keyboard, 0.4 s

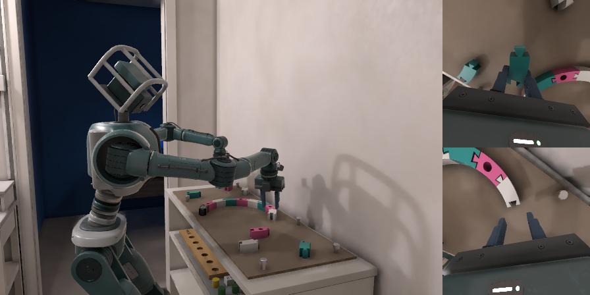R 200 427 1366, 8 98 16, 90 0 -44, 44. L -6 424 1689, -1 100 0, 78 1 -63, 32. Base. Camera 512, 0 14 99, 100 0 0

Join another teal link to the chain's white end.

R> a25 f2 s70 k4 e20 j3 L> d63 s109 x10
